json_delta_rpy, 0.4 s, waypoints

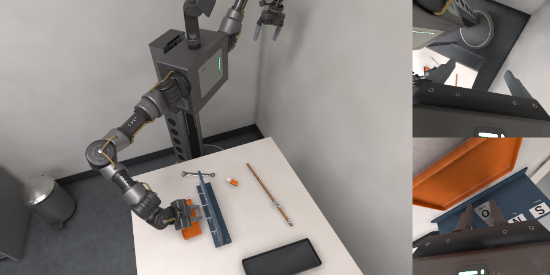R 363 -540 49, 33 65 -68, -69 66 30, 37. L 294 269 439, -19 -19 -96, 53 80 -27, 110. Base. Camera 705 -869 1029, -40 54 -74, 85 52 -8

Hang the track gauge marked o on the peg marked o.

{"right": {"position": {"x": 5.7, "y": 5.6, "z": -1.2}, "rotation": {"roll": 0.0, "pitch": 0.0, "yaw": -0.2}, "grip": 0.28}, "left": {"position": {"x": -0.1, "y": -0.1, "z": 0.0}}, "base": {"forward": 0.1, "left": 0.0, "turn_left": 0.0}}
